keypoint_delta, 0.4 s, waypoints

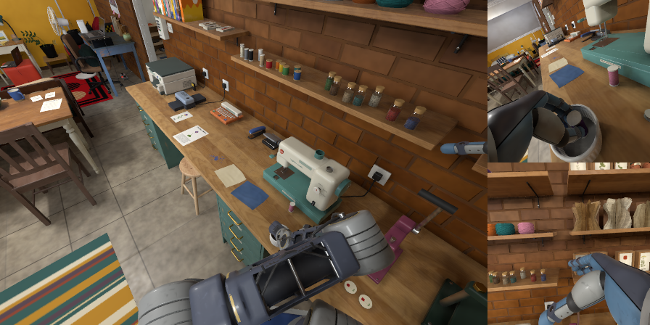R 351 191 254, -4 51 86, 94 -27 20, 81, tips 13 -10 103, 18 89 104, 3 90 105, -11 90 102. L 159 852 467, 31 91 27, 66 0 -75, 17, tips 12 -22 104, 18 -53 106, 4 -50 105, -10 -46 102. Camera 907, 0 69 73, 100 0 0

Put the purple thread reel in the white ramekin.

R500500500500500500500500500 L500502500506500492493500507t500506500i500494500m500494500r500494500
